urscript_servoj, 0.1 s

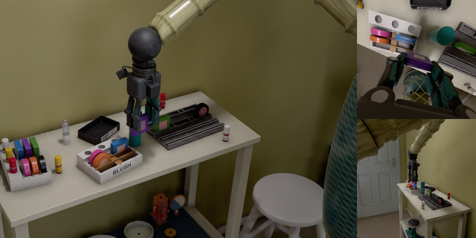R joints 120 16 54 100 117 62 84, 713 52 142, -1 0 -100, -27 -96 0, 53. Torso joints 607. Base. Camera -5 1143 953, 41 -75 -52, -85 -52 6
servoj([2.0885, 0.2729, 0.9422, 1.7424, 2.0506, 1.0768, 1.4585])
rq_move(134)
set_torso([0.607])
set_base([0.000, 0.000, 0.0000])

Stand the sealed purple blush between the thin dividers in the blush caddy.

servoj([2.0467, 0.2122, 0.9505, 1.6698, 2.0480, 1.0681, 1.4472])
rq_move(140)
set_base([0.000, 0.000, 0.0003])
